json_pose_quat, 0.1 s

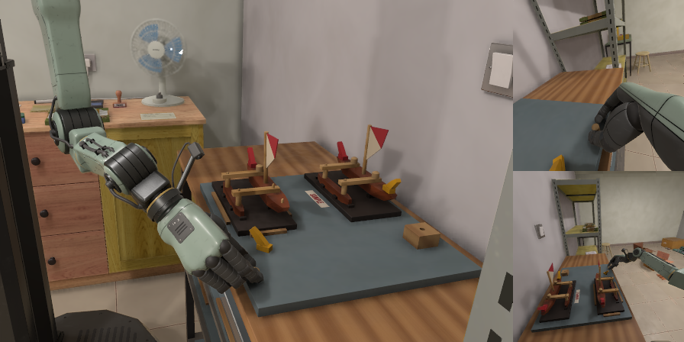R 450 -479 874, 71 11 -70, 12 -99 -2, 9, tips 20 36 148, 21 75 150, 8 52 89, -13 48 80. Camera 337 -1093 1293, 17 92 -36, 98 -17 3
{"arm": {"position": [0.450, -0.479, 0.874], "rotation": [0.036, -0.919, -0.053, -0.389], "gripper": 0.009, "thumb": [0.020, 0.036, 0.148], "index": [0.021, 0.075, 0.150], "middle": [0.008, 0.052, 0.089], "ring": [-0.013, 0.048, 0.080]}}

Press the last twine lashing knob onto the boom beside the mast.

{"arm": {"position": [0.450, -0.479, 0.873], "rotation": [0.036, -0.920, -0.053, -0.388], "gripper": 0.003, "thumb": [0.020, 0.039, 0.148], "index": [0.022, 0.070, 0.150], "middle": [0.007, 0.052, 0.089]}}
